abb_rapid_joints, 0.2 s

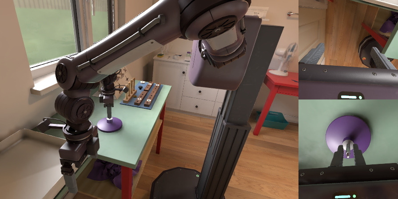R joints 93 -7 -126 65 -57 17 -35, 515 40 72, 0 0 -100, -35 94 0, 22. L joints -38 118 8 100 -54 16 117, 424 464 155, 0 0 -100, 0 -100 0, 110. Torso joints 771. Base. Camera 212 782 568, 11 -89 -45, -98 -16 7
T_ROB_R: MoveAbsJ [93.1,-6.9,-126.1,64.9,-57.2,17.1,-34.6], vmax, fine, tool0;
T_ROB_R: g_MoveTo 22.2;
T_ROB_L: MoveAbsJ [-37.7,118.0,8.5,99.9,-54.3,16.1,116.7], vmax, fine, tool0;
T_ROB_L: g_MoveTo 110.0;
Set_torso [770.8];
Set_base [0.0,0.0,0.0];

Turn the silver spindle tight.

T_ROB_R: MoveAbsJ [93.7,-7.0,-126.3,65.1,-57.2,17.7,-60.8], vmax, fine, tool0;
T_ROB_L: MoveAbsJ [-37.1,117.9,8.3,100.1,-54.7,16.2,116.7], vmax, fine, tool0;
Set_torso [768.2];
